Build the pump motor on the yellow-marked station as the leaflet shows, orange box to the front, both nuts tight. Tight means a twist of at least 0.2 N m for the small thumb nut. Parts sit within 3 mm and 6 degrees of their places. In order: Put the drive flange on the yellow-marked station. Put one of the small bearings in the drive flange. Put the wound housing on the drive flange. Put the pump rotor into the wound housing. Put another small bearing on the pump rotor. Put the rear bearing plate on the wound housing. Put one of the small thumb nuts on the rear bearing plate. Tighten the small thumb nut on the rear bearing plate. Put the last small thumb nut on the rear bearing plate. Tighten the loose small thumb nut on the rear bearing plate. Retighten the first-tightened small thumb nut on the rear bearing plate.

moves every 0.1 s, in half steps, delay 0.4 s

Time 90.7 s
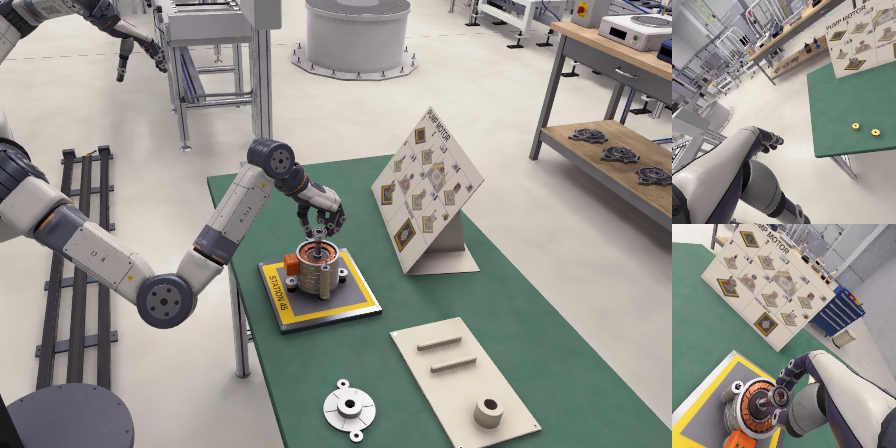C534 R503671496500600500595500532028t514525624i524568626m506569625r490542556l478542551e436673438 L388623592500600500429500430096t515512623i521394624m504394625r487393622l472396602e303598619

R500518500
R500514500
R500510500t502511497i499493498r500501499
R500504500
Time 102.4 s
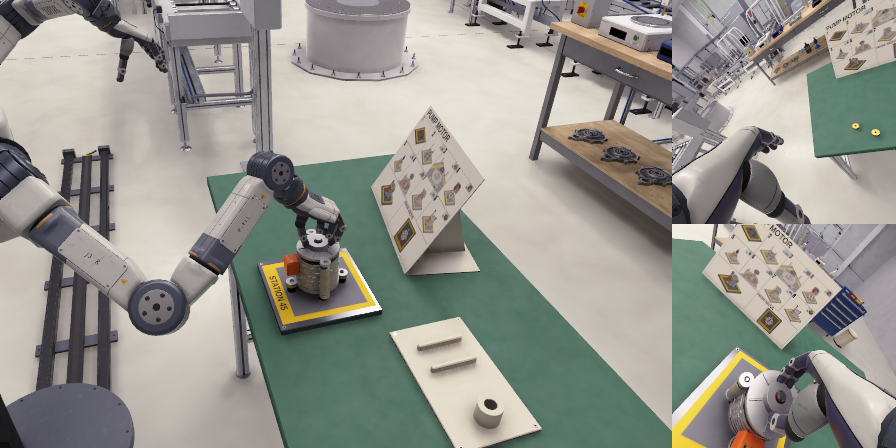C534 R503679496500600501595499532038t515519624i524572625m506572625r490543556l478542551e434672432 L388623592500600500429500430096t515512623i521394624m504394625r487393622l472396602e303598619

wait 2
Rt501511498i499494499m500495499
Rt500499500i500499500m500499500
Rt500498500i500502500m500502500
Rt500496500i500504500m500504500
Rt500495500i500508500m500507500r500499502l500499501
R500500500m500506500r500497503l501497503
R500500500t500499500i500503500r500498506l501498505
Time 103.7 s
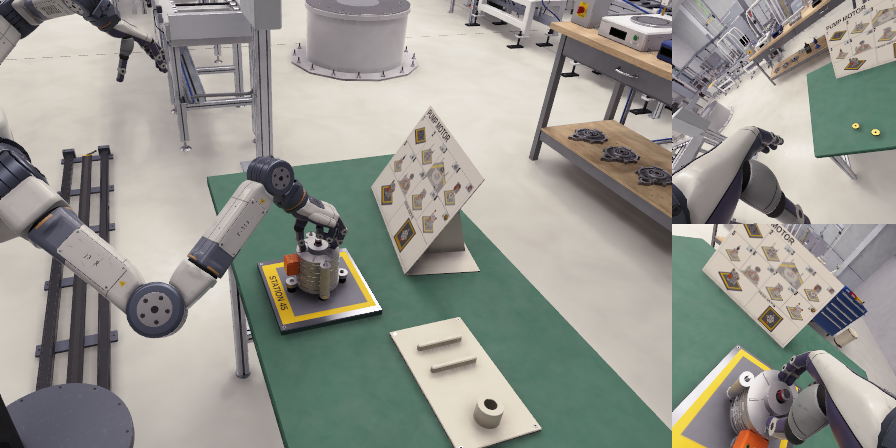C534 R503681496500600501595499532053t515512624i524581626m506580626r490541559l479539553e433673432 L388623592500600500429500430096t515512623i521394624m504394625r487393622l472396602e303598619

R500466500r500500502
R500472500r500500502l500500502
R500486500r500500502
Rr500500502
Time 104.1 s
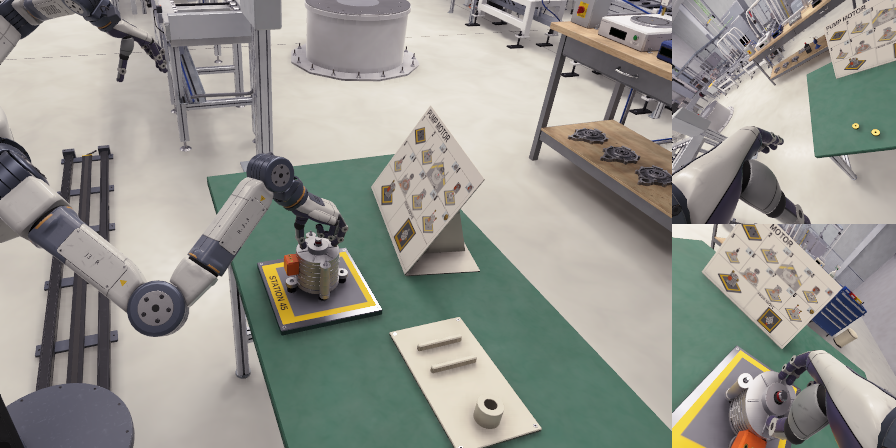C534 R503678496501600502595499532052t515513624i524580626m506581626r490540563l478539557e434673432 L388623592500600500429500430096t515512623i521394624m504394625r487393622l472396602e303598619

Rl501500501
hold
R499496502t500505500i500495500m500495500
R493480508500498500500
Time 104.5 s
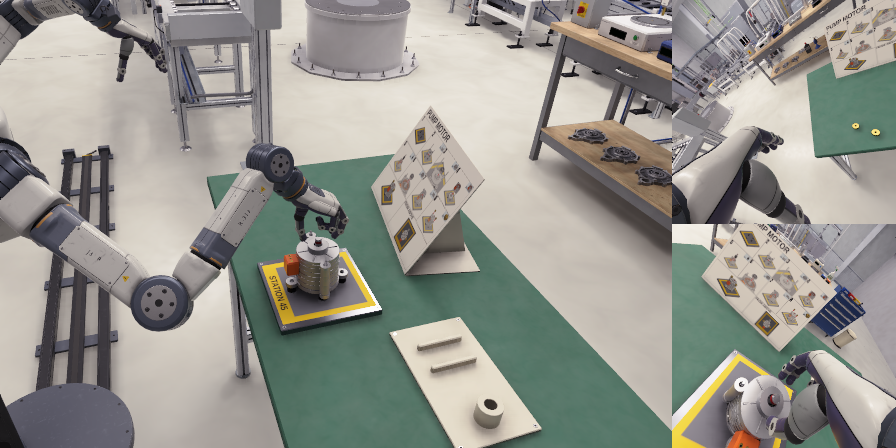C534 R503674496500600501595499532052t515513624i524580626m506581626r490540566l478539559e436671433 L388623592500600500429500430096t515512623i521394624m504394625r487393622l472396602e303598619

R484466521500496500500t500505500i500495500m500495500
R463480550500490500500t500503500i499498500
R442510580500484500500t501510499i499495499m500495499r500500498l500500498
R429532595499480502500t500502500i500498500m500498500r499500500l499500500
R427540599499478502500t500498500i500501500m500501500r500500501l500500501
R427542599500478500500r500500501
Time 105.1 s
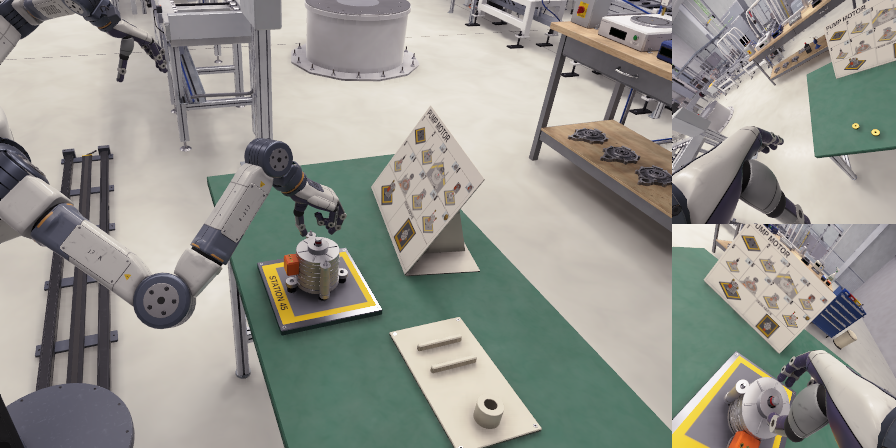C534 R501670497500600501595499533043t515518624i524576626m506576626r490540566l479539559e437669435 L388623592500600500429500430096t515512623i521394624m504394625r487393622l472396602e303598619

R428542597500480500500
R427542599500480500500
R428540597500480500500
R428542597500478500500
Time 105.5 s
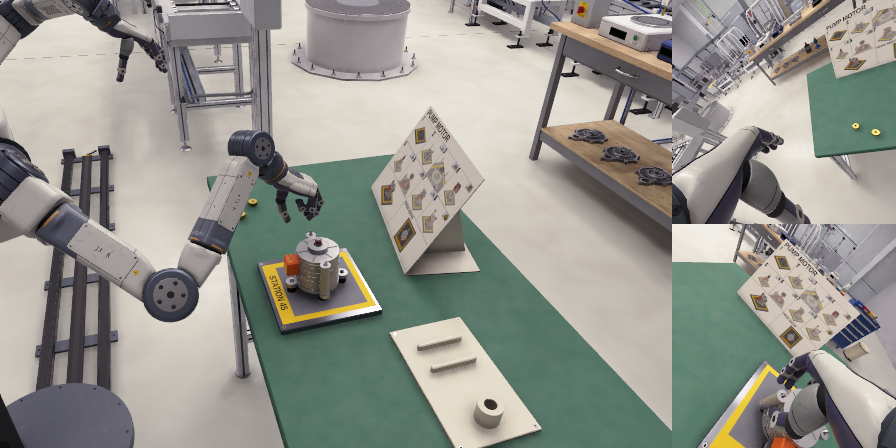C534 R488674515500600501590500544036t515522624i524573625m506573625r490540566l478539559e437674443 L388623592500600500429500430096t515512623i521394624m504394625r487393622l472396602e303598619

R427542599500478500500
R425542598500478500500
R426542596500480500500
R433542588500482500500
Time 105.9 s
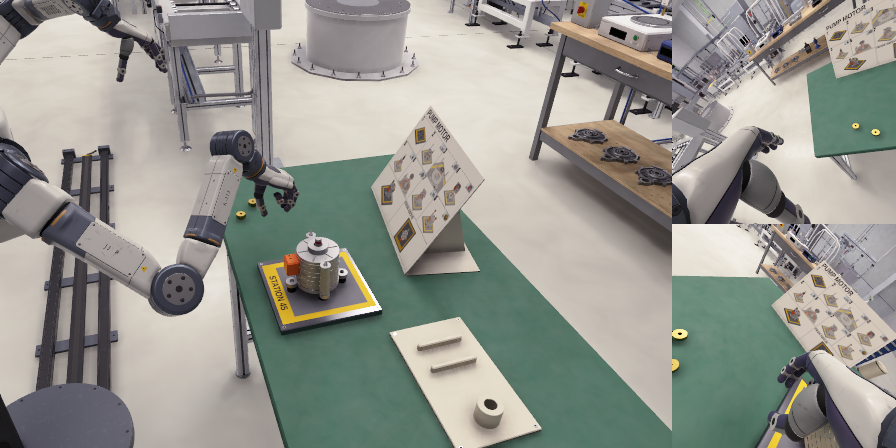C534 R474683534500600501583500557040t515519624i523575625m506575625r490540566l479539560e435680453 L388623592500600500429500430096t515512623i521394624m504394625r487393622l472396602e303598619

R439542581500482500500
R455540560500486500500
R471538541500492500500
R487536520
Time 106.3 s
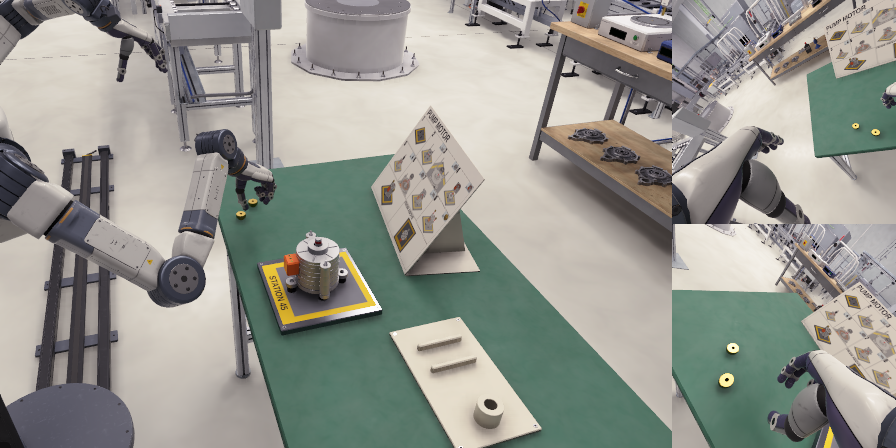C534 R459691554500600500573500568040t515519624i523575625m506575625r490540566l479539560e431685466 L388623592500600500429500430096t515512623i521394624m504394625r487393622l472396602e303598619

R494530506502498501500
R498518499
R501508498500500500500
hold
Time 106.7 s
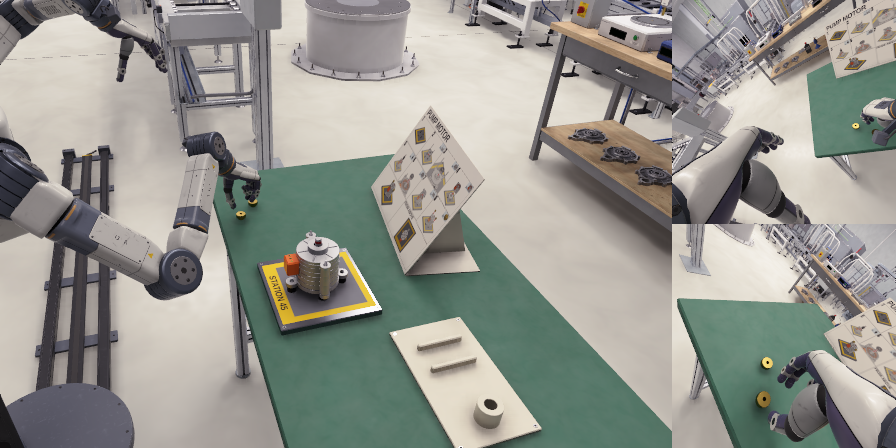C534 R449699567500600499566500575040t515519624i523575625m506575625r490540566l479539560e427689475 L388623592500600500429500430096t515512623i521394624m504394625r487393622l472396602e303598619

hold
hold
R501512498
R503524499
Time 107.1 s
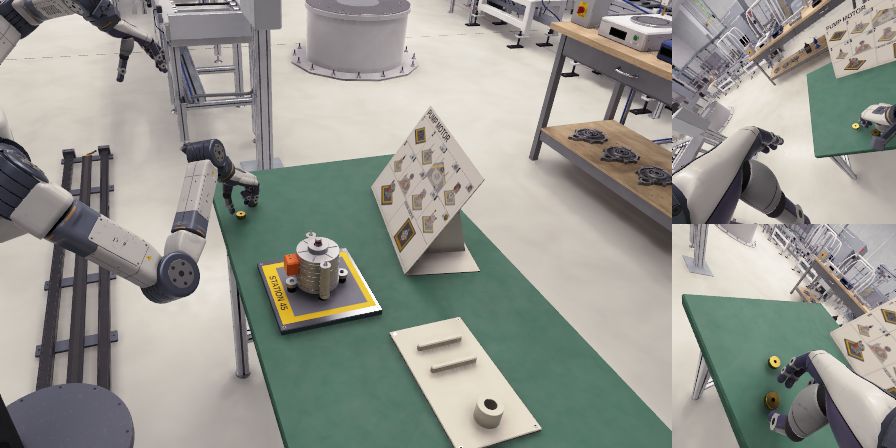C534 R448703567500600500566500575040t515519624i523575625m506575625r490540566l479539560e426690474 L388623592500600500429500430096t515512623i521394624m504394625r487393622l472396602e303598619

R503530499
R500524500
R500520500
R500514500
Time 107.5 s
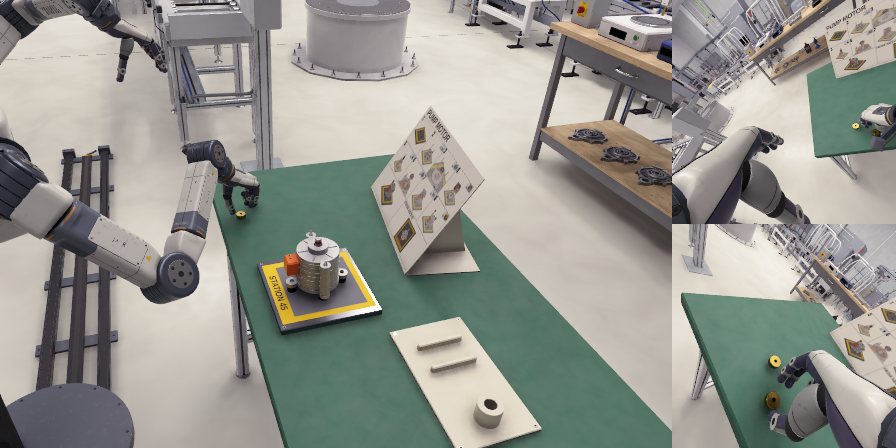C534 R449705567500600500566500575040t515519624i523575625m506575625r490540566l479539560e426690474 L388623592500600500429500430096t515512623i521394624m504394625r487393622l472396602e303598619

R500508500
hold
hold
hold
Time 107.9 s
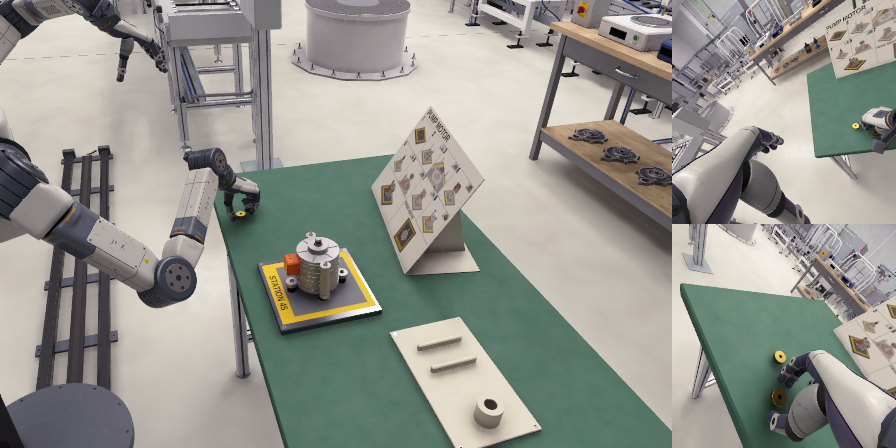C534 R449709567500600500566500575040t515519624i523575625m506575625r490540566l479539560e424692472 L388623592500600500429500430096t515512623i521394624m504394625r487393622l472396602e303598619

hold
Rt500512500i500488500m500488500
hold
Rt500512500i500489500m500489500
Rt500503499i500498499m500499499l500500499
Rt501507497i499496498m500498498r500500498l500500498
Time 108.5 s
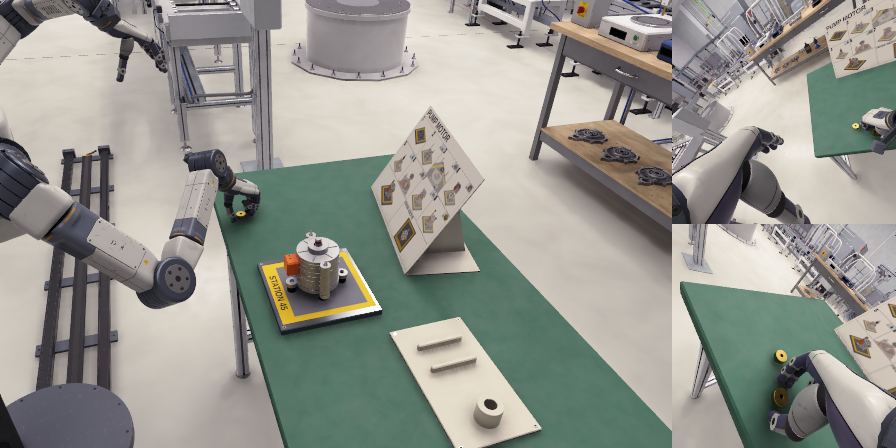C534 R449710567500600500566500575040t515520624i523574625m506574625r490540566l479539560e424692472 L388623592500600500429500430096t515512623i521394624m504394625r487393622l472396602e303598619

Rt501513496i499494498m500495497r500500497l501500497
R500492500i499494498r500500497
R500476500i499493498r500500497l501501497
R506458494502498501500t502512497i499492498m499494498r500500497
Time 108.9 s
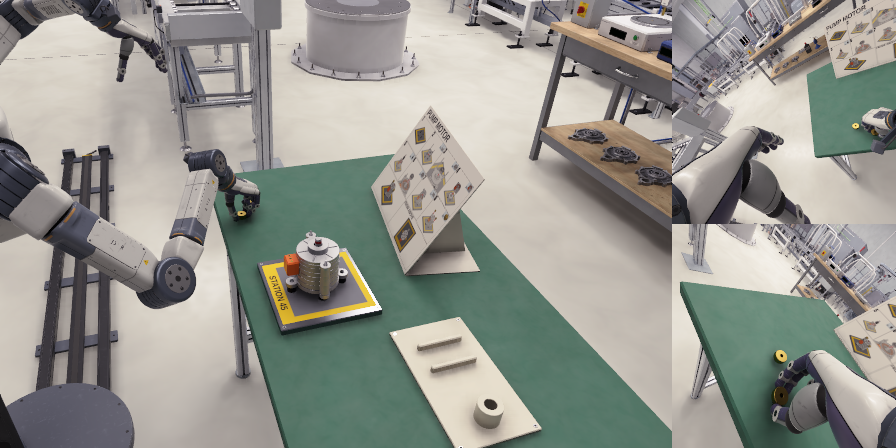C534 R449710567500600500566500575021t515529624i524564626m506564625r490540566l479539559e424692472 L388623592500600500429500430096t515512623i521394624m504394625r487393622l472396602e303598619

R515446481500492500500r500500497l500500498
R533442461500484500500r500500497l500500498
R552444440500476500500
R566450422500472500500r500501497l500501498
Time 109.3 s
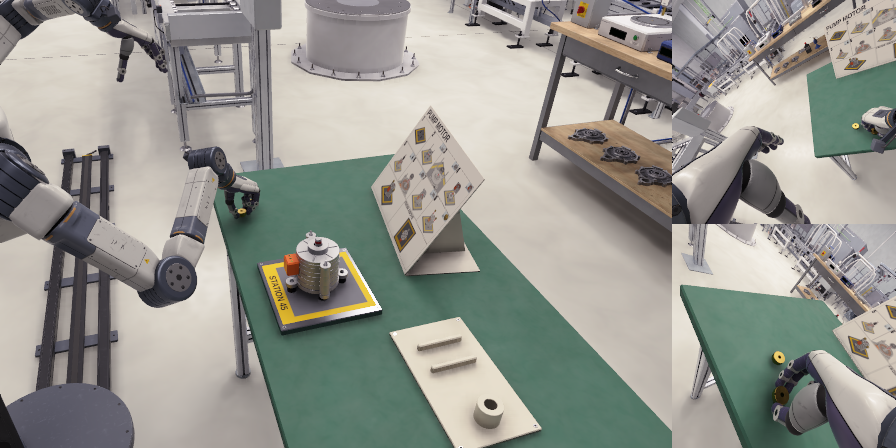C534 R449707567500600500566500575019t515530624i524564625m507564625r490540562l479540556e424692473 L388623592500600500429500430096t515512623i521394624m504394625r487393622l472396602e303598619

R570456415500468500500
R570460415500468500500
R570462415500468500500r499501499l500501499
R572462416500468500500
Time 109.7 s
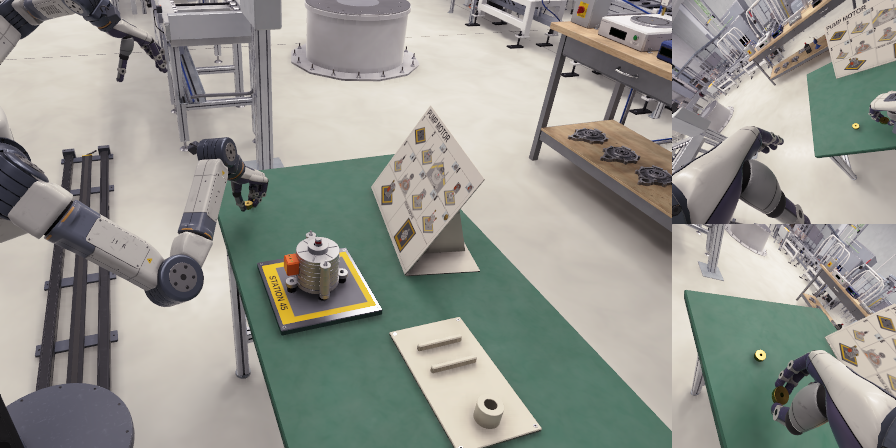C534 R456696559500600500556500583018t515530624i524564625m506563624r490540559l479540553e430687468 L388623592500600500429500430096t515512623i521394624m504394625r487393622l472396602e303598619

R573460414500466500500
R572460416500466500500m500496499r500501499
R570462415499468502500
R569462417499468502500
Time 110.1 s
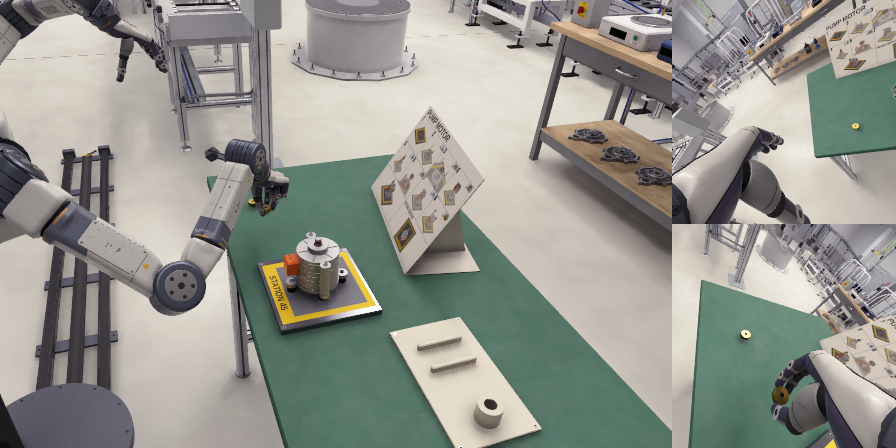C534 R470688542500600500537500593018t515530624i524564625m506563624r490541557l478541552e436679453 L388623592500600500429500430096t515512623i521394624m504394625r487393622l472396602e303598619

R567464420500470500500
R560468428500472500500
R548478442500478500500
R534490459500484500500
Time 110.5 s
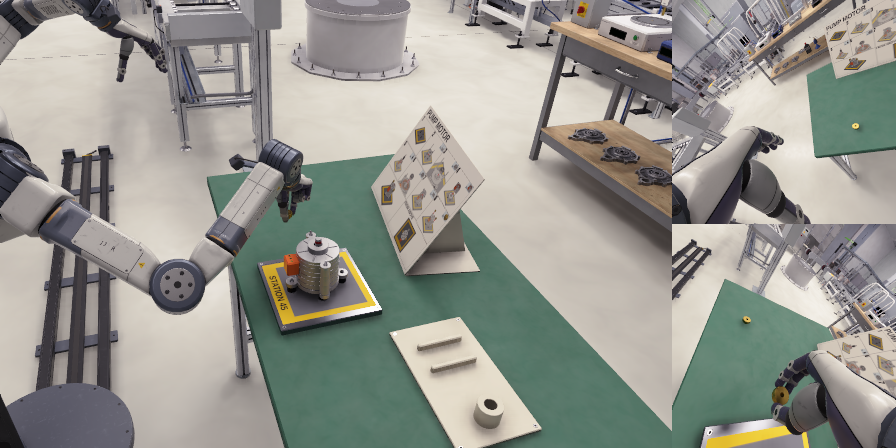C534 R485681525500600500515500599018t515530624i524564625m506563625r490542556l478542551e439670444 L388623592500600500429500430096t515512623i521394624m504394625r487393622l472396602e303598619

R523504476498490499500
R511510488
hold
hold
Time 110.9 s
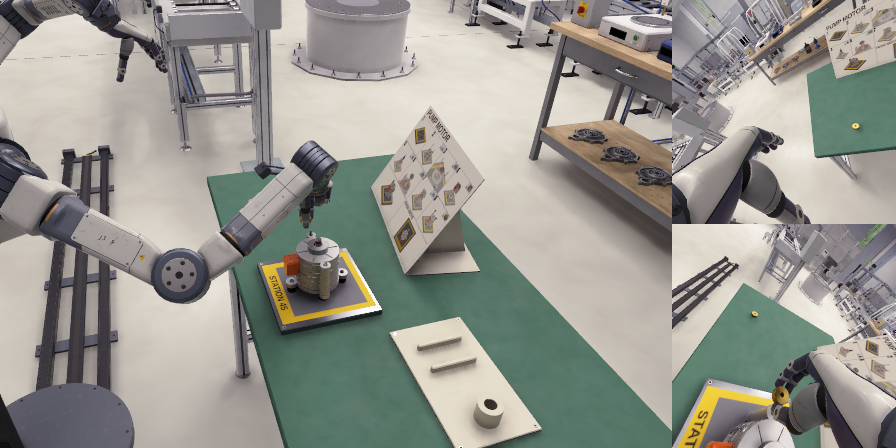C534 R496675511499600501497499600018t515530624i524564625m506563625r490542556l478542551e443663443 L388623592500600500429500430096t515512623i521394624m504394625r487393622l472396602e303598619

hold
R500500500
hold
hold
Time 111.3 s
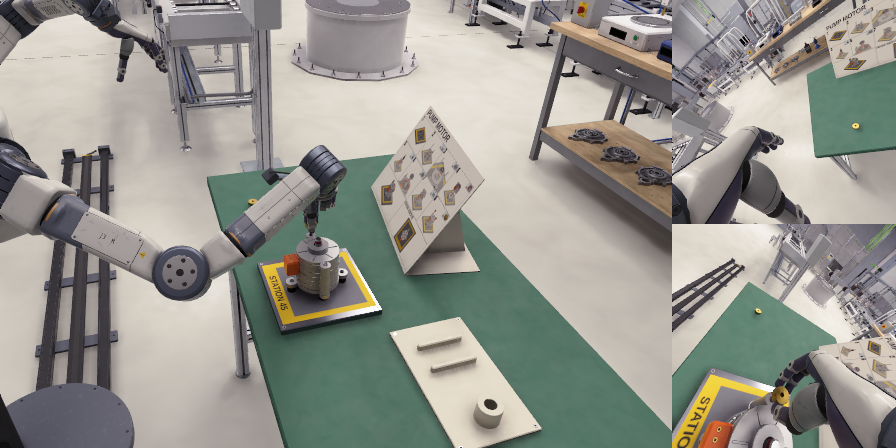C534 R498676509500600500494500600018t515530624i524564625m506563625r490542556l478542551e443661443 L388623592500600500429500430096t515512623i521394624m504394625r487393622l472396602e303598619

R500500500500500496500
R499498502499500493500
R498498499499500493500
R498500499501500494500
R500500500
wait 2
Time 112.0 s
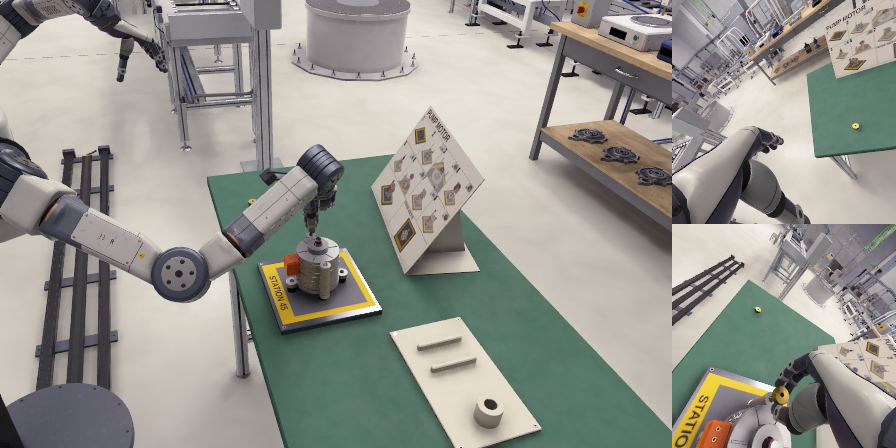C534 R498676509503600499494501600018t515530624i524564625m506563625r490542556l478542551e443662442 L388623592500600500429500430096t515512623i521394624m504394625r487393622l472396602e303598619

hold
hold
R498508499499500497500
R498516499498500495500
R498520499
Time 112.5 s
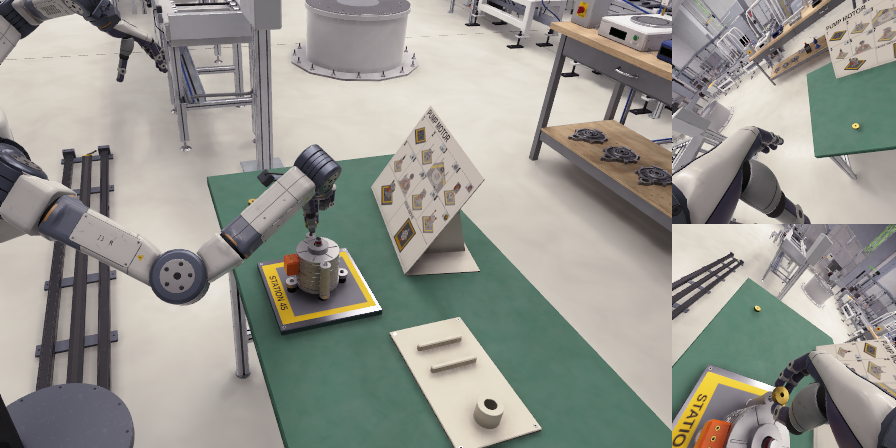C534 R498676509505600500494500600018t515530624i524564625m506563625r490542556l478542551e443662441 L388623592500600500429500430096t515512623i521394624m504394625r487393622l472396602e303598619

R498518499
R500512500
hold
hold
R500502500500500509500
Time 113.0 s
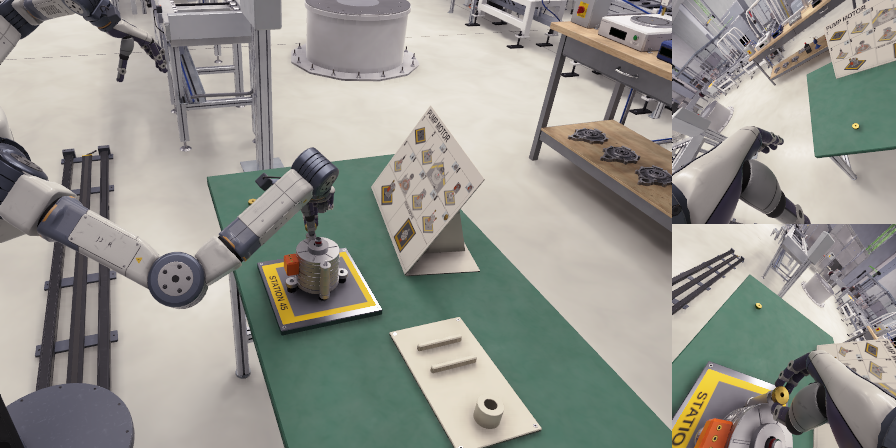C534 R498679509507600499494501600018t515530624i524564625m506563625r490542556l478542551e442663440 L388623592500600500429500430096t515512623i521394624m504394625r487393622l472396602e303598619

R502502501501506514500
R502502501502542513500
R502502501502580505500
R499502502500604500500
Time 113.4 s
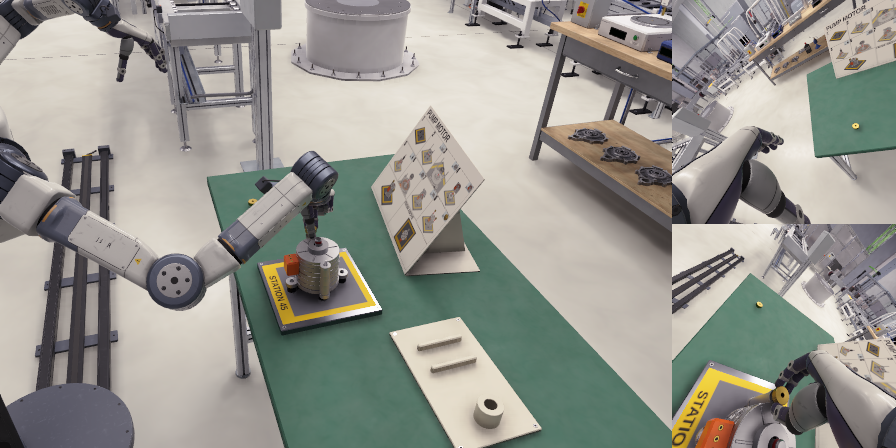C534 R498680509508600499494501600018t515530624i524564625m506563625r490542556l478542551e441664440 L388623592500600500429500430096t515512623i521394624m504394625r487393622l472396602e303598619

R499502502500610500500
R499502502500610500500
R502502501500610500500e495520513
R501502503501610498500
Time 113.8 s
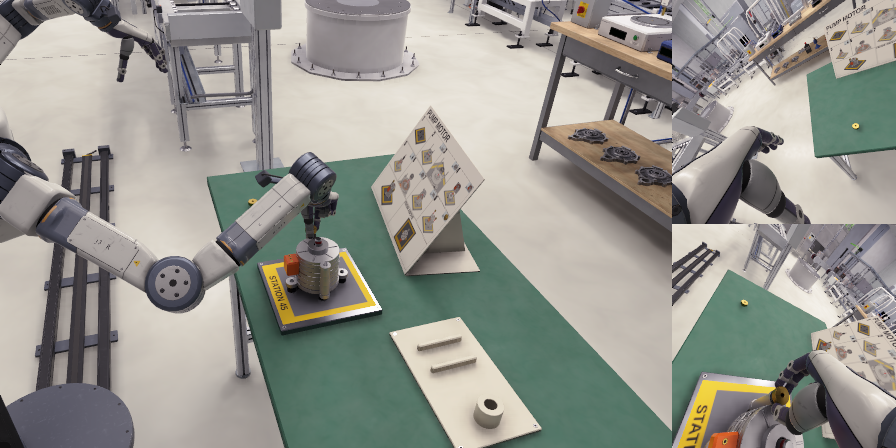C534 R498680509500600500520500598018t514530624i524563625m506563625r490542556l478542551e440665437 L388623592500600500429500430096t515512623i521394624m504394625r487393622l472396602e303598619

R502502501501612498500i498492498m501496499r500501500
R502502501498610499500
R502502501498608499500
R502502501498586499500
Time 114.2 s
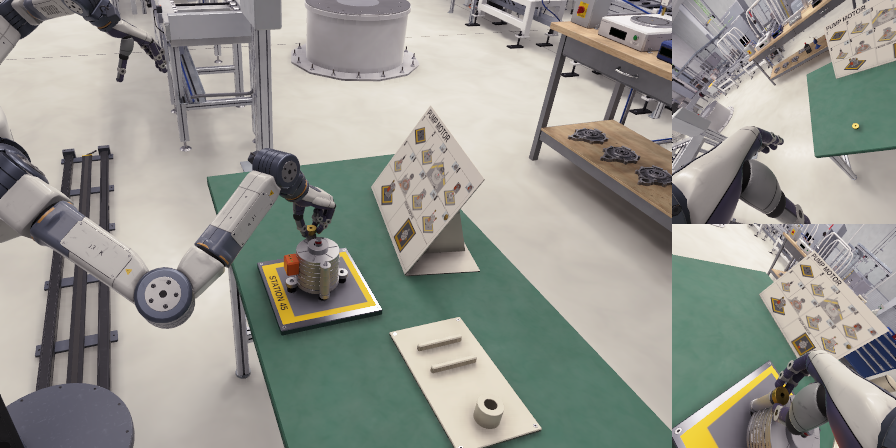C534 R498680509499600500581501558018t514530624i524563625m506563625r490542556l478542551e437668433 L388623592500600500429500430096t515512623i521394624m504394625r487393622l472396602e303598619

R502502501498562499500e510496551
R501500503498546499500e523460517
R501500503500540500500e536420485
R502502501500540500500t505513496e540394477
